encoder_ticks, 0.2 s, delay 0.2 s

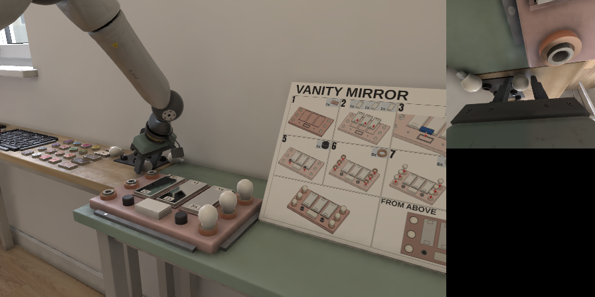R joints -40 51 5 89 43 45 58, 384 499 740, -34 44 -84, -74 -67 -5, 43. Torso joints 419. Base. Camera 489 -390 1061, 12 95 -30, 99 -13 -1
1590,2633,2108,3057,2540,2562,2704,43,419,0,0,2048

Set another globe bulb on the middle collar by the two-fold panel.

1591,2633,2108,3058,2540,2562,2704,27,419,0,0,2048
